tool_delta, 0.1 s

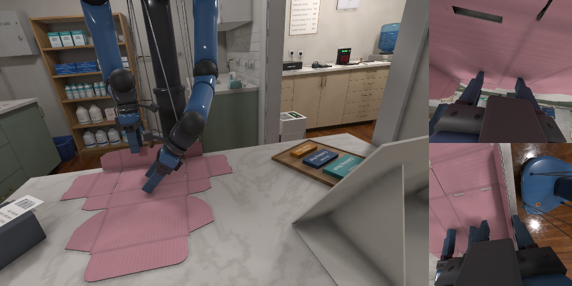R -297 296 676, 1 100 -9, -16 9 98, 50. L -228 357 548, -67 73 -12, 17 0 -99, 66. Base. Camera 378, -3 41 91, 100 8 0

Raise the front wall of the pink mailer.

R501498502500500500499 L507497507501502500501 B500500500
